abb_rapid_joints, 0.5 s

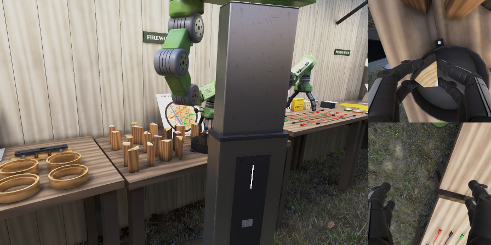R joints 62 -15 79 49 119 149 21, 276 -569 252, 0 0 -100, 81 58 0, 126, tips 18 -74 147, 18 74 147, -18 74 147, -18 -74 147. L joints -44 -38 67 68 126 131 -1, 302 18 110, -2 17 -99, 100 6 -1, 17, tips 18 16 146, 18 -17 146, -18 -22 146, -18 20 146. Torso joints 795. Base. Camera -864 443 484, 94 -25 -25, -25 -97 2
T_ROB_R: MoveAbsJ [62.2,-14.7,79.2,48.5,118.8,149.2,21.0], vmax, fine, tool0;
T_ROB_R: g_MoveTo 126.1;
T_ROB_R: Set_thumb [18.4,-73.9,146.7];
T_ROB_R: Set_index [18.4,73.7,146.7];
T_ROB_R: Set_middle [-18.4,73.7,146.7];
T_ROB_R: Set_ring [-18.4,-73.7,146.7];
T_ROB_L: MoveAbsJ [-44.4,-38.2,67.1,67.6,125.8,131.2,-0.9], vmax, fine, tool0;
T_ROB_L: g_MoveTo 17.0;
T_ROB_L: Set_thumb [18.5,15.9,145.7];
T_ROB_L: Set_index [18.4,-17.1,145.7];
T_ROB_L: Set_middle [-18.4,-21.5,146.0];
T_ROB_L: Set_ring [-18.4,20.1,145.6];
Set_torso [794.7];
Set_base [0.0,0.0,0.0];

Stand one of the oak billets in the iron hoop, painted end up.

T_ROB_R: Set_index [18.4,73.6,146.7];
T_ROB_R: Set_middle [-18.4,73.6,146.7];
T_ROB_R: Set_ring [-18.4,-73.6,146.7];
T_ROB_L: MoveAbsJ [-44.3,-37.8,65.9,68.7,125.5,131.7,-1.3], vmax, fine, tool0;
T_ROB_L: g_MoveTo 24.4;
T_ROB_L: Set_thumb [18.5,19.5,145.9];
T_ROB_L: Set_index [18.4,-20.6,146.1];
T_ROB_L: Set_middle [-18.4,-24.9,146.2];
T_ROB_L: Set_ring [-18.4,23.7,145.9];
Set_base [-0.1,0.1,0.0];
